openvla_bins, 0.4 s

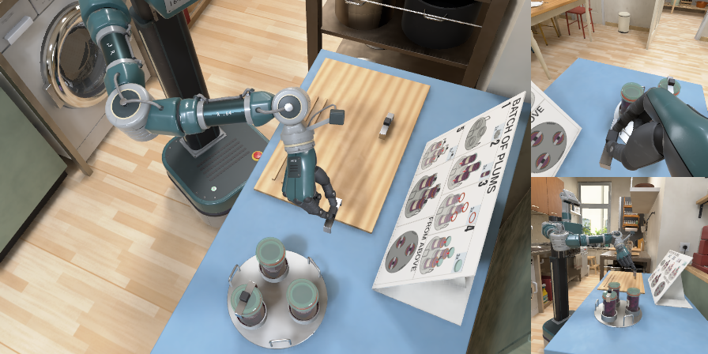R 128 64 967, 58 60 55, -43 80 -42, 6, tips 15 31 124, 16 59 126, 7 45 63, -10 43 56, -22 42 51. Camera 1052, -10 -51 -85

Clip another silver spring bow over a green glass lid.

92 184 92 128 129 127 0 128 128 128 128 128 128 128 128 128 128 128 128 128 128 128
